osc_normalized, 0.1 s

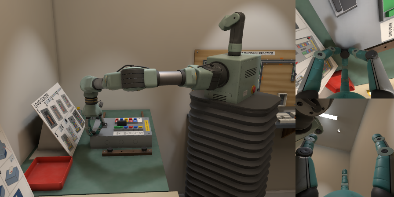R 205 -202 345, -1 15 99, 90 -43 7, 142, tips 0 -82 147, 71 41 147, -71 41 147. L 467 558 85, 0 0 -100, -63 -78 0, 23, tips 0 20 146, 17 -10 146, -17 -10 147. Base. Camera -494 1254 604, 63 -72 -29, -75 -66 1

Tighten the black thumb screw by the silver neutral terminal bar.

[0.000, 0.000, 0.000, 0.000, 0.000, 0.000, -1.00, 0.000, 0.000, 0.000, 0.000, 0.000, 0.000, 0.000, 0.000, 0.000, 0.000, 0.000, 0.000, 0.001, 0.002, 0.354, 0.61, 0.000, 0.006, -0.002, 0.000, 0.000, 0.000, 0.000, 0.000, 0.000, 0.000, 0.000, 0.000]
